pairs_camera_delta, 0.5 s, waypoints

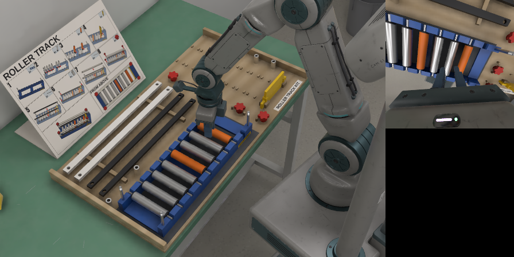R 48 2 1530, 3 66 75, 27 -73 63, 22. Base. Camera 2088, -4 -65 -76

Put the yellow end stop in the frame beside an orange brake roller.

position x=+107 y=-94 z=+67 rotation rx=-1.2 ry=-23.3 rz=-27.1 | base forward=+0 left=+0 turn_left=+0.0
